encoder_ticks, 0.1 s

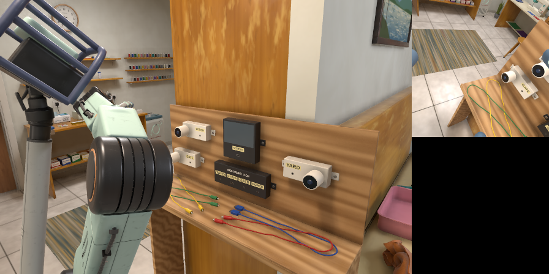R joints -73 -37 121 -51 32 140, 251 316 1201, 58 72 -38, 74 -67 -12, 142, tips 0 -82 147, 71 41 147, -71 41 147. Torso joints 79. Base. Camera -190 -503 1393, 71 66 -27, 68 -74 -3
1222,1624,3427,1466,2410,3642,142,0,-82,147,71,41,147,-71,41,147,79,0,0,2048

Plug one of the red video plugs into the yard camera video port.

1202,1625,3408,1465,2438,3638,142,0,-82,147,71,41,147,-71,41,147,56,0,0,2048
